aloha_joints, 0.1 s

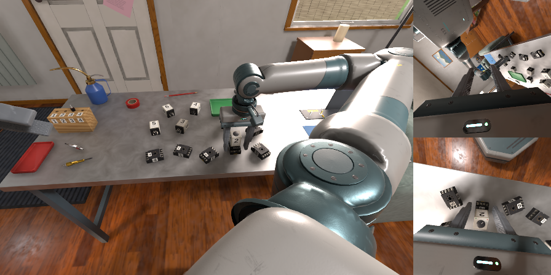R joints 80 99 -86 142 85 -85 88, 314 -465 32, 2 -1 -100, 70 72 1, 62. L joints 73 16 -44 90 134 -93 13, 470 -51 326, -67 -65 -36, 56 -13 -82, 51. Torso joints 537. Camera 107 -64 524, 46 -53 -71, -76 -65 0
[1.279, 0.275, -0.760, 1.571, 2.336, -1.625, 0.219, 0.40, 1.400, 1.720, -1.494, 2.480, 1.484, -1.486, 1.536, 0.49, 0.537]

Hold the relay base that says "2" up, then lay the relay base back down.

[1.279, 0.275, -0.760, 1.571, 2.336, -1.625, 0.219, 0.40, 1.457, 1.722, -1.384, 2.480, 1.612, -1.595, 1.531, 0.49, 0.537]
